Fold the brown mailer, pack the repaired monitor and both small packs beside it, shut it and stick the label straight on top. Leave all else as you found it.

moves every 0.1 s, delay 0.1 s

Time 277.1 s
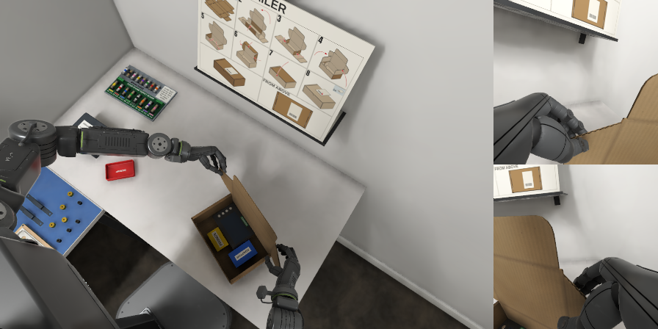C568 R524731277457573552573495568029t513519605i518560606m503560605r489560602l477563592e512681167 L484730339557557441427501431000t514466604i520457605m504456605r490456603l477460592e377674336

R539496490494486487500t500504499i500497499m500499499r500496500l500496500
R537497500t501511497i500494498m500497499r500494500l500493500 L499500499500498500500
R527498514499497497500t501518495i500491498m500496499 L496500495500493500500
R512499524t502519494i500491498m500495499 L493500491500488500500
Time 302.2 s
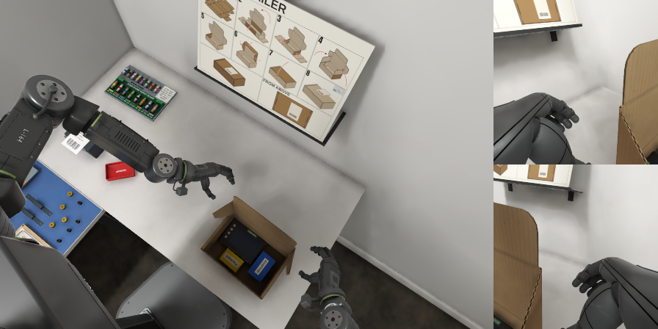C568 R544730273457583536553491584058t513504604i518574605m503575605r489575602l477576591e531660175 L484730325541582461423509437058t513496604i517426606m503425605r490425602l477427592e392652349

R491500504499495498500 L500500487502499501500
R483500507498491497500e505497510 L501500476503498502500e520497501
R476500507 L502500469e525496501
R474500504499495498500 L504501470e526497500
R474501502 L505502473e525501498
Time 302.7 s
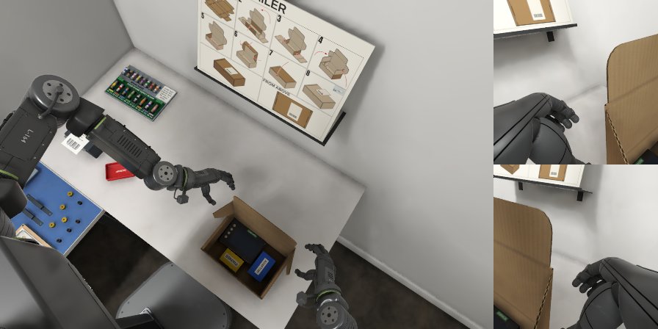C568 R539730275456584532547491588058t513504604i518574605m503575605r489575602l477576591e533659177 L485730319541584464424509435058t513496604i517426606m503425605r490425602l477427592e398651349

R475501502 L507502476e525501497
R476502504 L508503479e528500496
R479502506 L510502482e528498496
R485501505 L507502488e522497497
